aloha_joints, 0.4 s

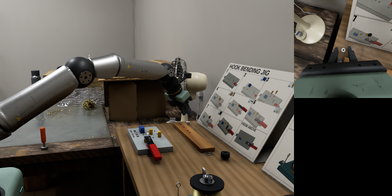R joints -14 55 16 47 -18 47 8, 802 282 53, 51 19 -84, 35 -94 0, 30. Torso joints 393. Base. Camera 376 -798 374, 22 95 -21, 97 -23 -1
[-0.243, 0.963, 0.288, 0.819, -0.320, 0.814, 0.137, 0.27, 0.393, 0.000, 0.000, 0.000]

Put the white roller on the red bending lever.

[-0.242, 0.971, 0.287, 0.820, -0.321, 0.805, 0.136, 0.27, 0.393, 0.000, 0.000, 0.000]
